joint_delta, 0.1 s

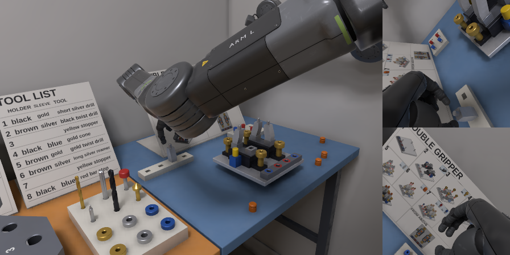R joints 66 3 -42 57 36 -73 8, 654 -16 252, 0 0 -100, 90 43 0, 20, tips 15 29 124, 24 64 126, 6 65 125, -10 41 66, -21 39 59. L joints 49 34 -38 53 83 -72 -83, 576 291 93, 17 3 -99, -21 98 0, 15, tips 15 -25 124, 16 -68 126, 6 -43 74, -10 -40 66, -21 -39 60. Torso joints 397. Base. Camera -157 584 425, 84 -42 -36, -46 -89 -4

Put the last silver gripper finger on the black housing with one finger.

R500499500499500500500501t500500500m500499500r500500499l500500500 L499498499496499503497499t500500500i500500500m500500499r500500500l500500500 B500500500
